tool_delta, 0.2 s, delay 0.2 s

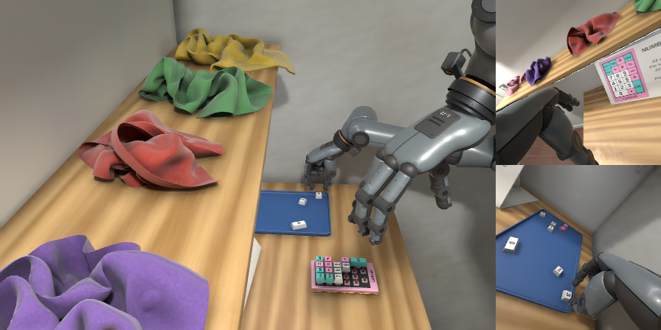R 181 672 1144, 1 100 0, -94 1 34, 10, tips 17 27 124, 25 65 125, 6 44 75, -13 40 66. L 181 322 482, 0 100 0, 95 0 32, 96, tips 17 13 122, 29 -106 123, 6 -107 125, -18 -107 121. Camera 715, -1 47 88, 100 3 0

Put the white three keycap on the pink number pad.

R502502519500500499501t500500500i500500500m500500499r500500500 L500500500500500500500
